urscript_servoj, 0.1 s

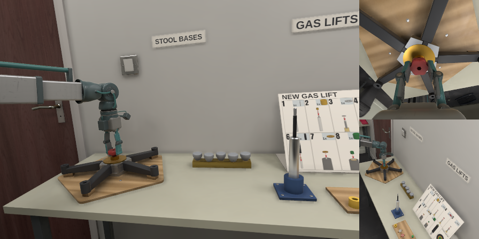R joints 61 84 100 100 0 -84 166, 367 -575 95, 0 0 -100, -73 -69 0, 39. Torso joints 662. Base. Camera -498 -563 343, 93 -32 -17, -33 -94 -7
servoj([1.0676, 1.4654, 0.100, 0.100, -0.0005, -1.4649, 2.8902])
rq_move(151)
set_torso([0.662])
set_base([0.000, 0.000, 0.0000])

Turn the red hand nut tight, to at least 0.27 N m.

rq_move(108)
